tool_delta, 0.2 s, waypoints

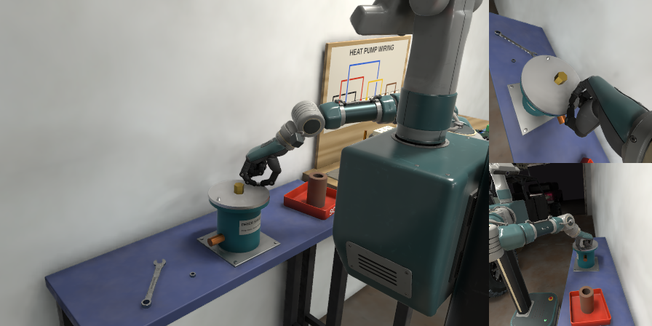R 47 481 1020, -5 100 0, -98 -5 16, 2, tips 15 35 107, 19 58 109, 7 45 63, -10 43 56, -22 42 51. Camera 1407, 1 38 93, 100 -2 0

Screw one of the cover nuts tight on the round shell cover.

R499499501500500500498t507523484i504478483m500500500r500499500l500500500
